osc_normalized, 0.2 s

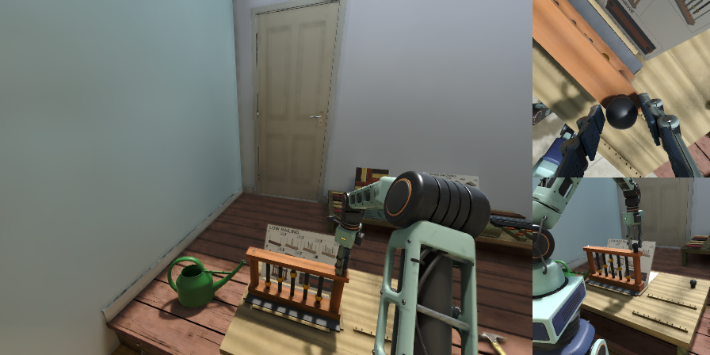R 523 -241 497, 0 0 -100, 63 -78 0, 50. Base. Camera 13 125 1067, 93 -11 -34, -12 -99 0

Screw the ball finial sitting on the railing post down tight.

[0.000, -0.002, 0.001, -0.002, 0.001, 0.660, 0.27, 0.000, 0.000, 0.000]
